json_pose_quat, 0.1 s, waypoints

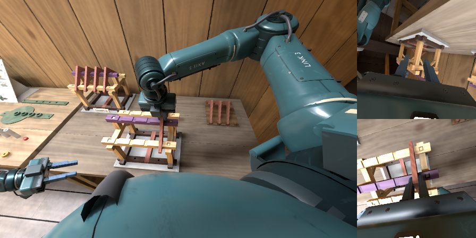R 414 -111 279, 22 -13 -97, -50 -87 0, 11. L 434 275 132, 0 -91 -41, 100 0 0, 38. Base. Head -25 48. Camera 101 -33 618, 61 -28 -74, -42 -91 0
{"right": {"position": [0.414, -0.111, 0.279], "rotation": [0.033, 0.959, -0.256, 0.121], "gripper": 0.011}, "left": {"position": [0.434, 0.275, 0.132], "rotation": [0.385, 0.593, 0.593, -0.385], "gripper": 0.038}, "base": [0.000, 0.000, 0.000], "head": [-0.438, 0.839]}

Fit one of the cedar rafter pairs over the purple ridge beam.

{"right": {"position": [0.414, -0.111, 0.273], "rotation": [0.037, 0.959, -0.254, 0.123], "gripper": 0.000}, "left": {"position": [0.433, 0.275, 0.133], "rotation": [0.384, 0.596, 0.593, -0.381]}, "head": [-0.422, 0.839]}
